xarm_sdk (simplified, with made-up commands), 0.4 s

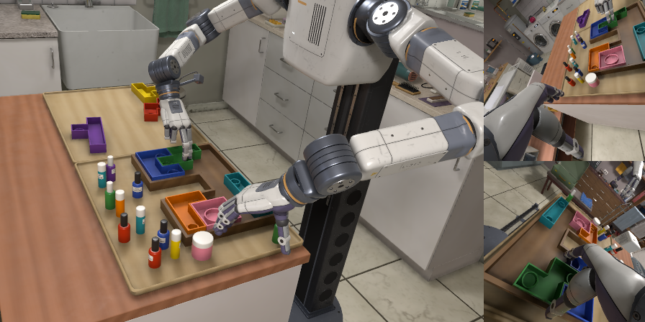R 402 -148 71, -1 -1 -100, -2 100 -1, 96, tips 15 -12 123, 24 104 125, 6 107 125, -10 40 62, -22 39 57. L 479 420 198, 0 0 -100, -57 82 0, 96, tips 15 12 123, 21 -106 124, 4 -106 125, -13 -107 122, -28 -104 102. Base. Camera 854 953 715, -45 -74 -49, -88 46 12
right.set_servo_cartesian([402.1, -147.6, 70.6, -179.2, -0.3, -179.0])
right.set_gripper_position(850)
right.move_thumb(14.9, -11.9, 123.1)
right.move_index(23.9, 103.7, 125.0)
right.move_middle(6.2, 106.8, 125.4)
right.move_ring(-9.8, 40.4, 61.9)
right.move_little(-21.6, 39.0, 56.8)
left.set_servo_cartesian([479.2, 419.7, 198.2, -179.9, 0.0, -145.2])
left.set_gripper_position(850)
left.move_thumb(15.1, 12.0, 123.1)
left.move_index(21.1, -105.7, 124.2)
left.move_middle(4.0, -106.2, 125.3)
left.move_ring(-12.5, -106.9, 121.5)
left.move_little(-28.1, -104.4, 102.2)
base.move(0.0, 0.0, 0.0)

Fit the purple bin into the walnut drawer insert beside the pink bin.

right.set_servo_cartesian([413.9, -160.6, 73.5, -179.2, -0.3, -185.1])
right.set_gripper_position(684)
right.move_thumb(15.1, 3.0, 124.3)
right.move_index(23.8, 92.6, 125.2)
right.move_middle(6.2, 91.6, 125.4)
right.move_ring(-9.8, 40.4, 65.9)
right.move_little(-21.2, 39.1, 59.4)
left.set_servo_cartesian([478.9, 419.8, 198.3, -179.9, 0.0, -145.2])
